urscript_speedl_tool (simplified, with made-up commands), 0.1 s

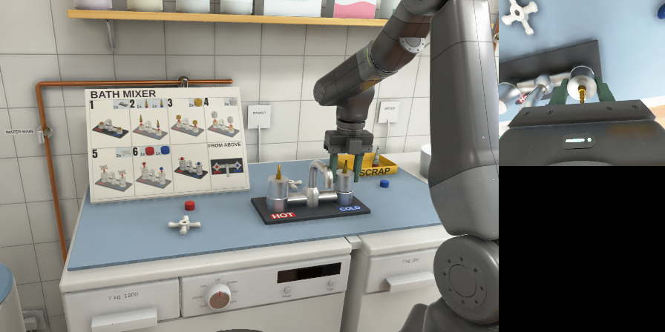R 256 384 944, 0 100 0, 99 0 14, 50. Base. Camera 471, 1 36 93, 100 -3 0

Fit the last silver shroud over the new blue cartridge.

speedl(in_tool([-0.007, 0.004, 0.009, 0.00, 0.00, 0.00]), a=5)
rq_move(93)
set_base([0.000, 0.000, 0.00])
